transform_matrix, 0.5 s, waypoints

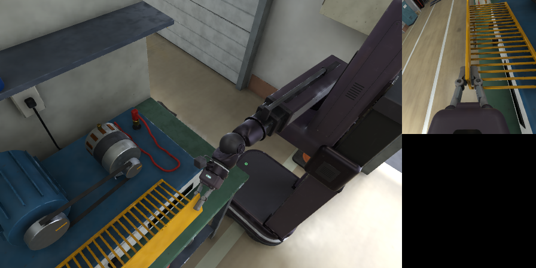R 72 705 1089, -15 89 -43, 95 1 -30, 5. Camera -76 940 1757, 36 -50 -79, -73 -67 10
matrix: 0.260 0.954 -0.147 0.072 0.450 0.015 0.893 0.705 0.855 -0.298 -0.425 1.089; gripper: 0.005

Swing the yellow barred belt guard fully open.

matrix: 0.242 0.960 -0.139 0.075 0.491 0.002 0.871 0.707 0.837 -0.279 -0.471 1.079; gripper: 0.000
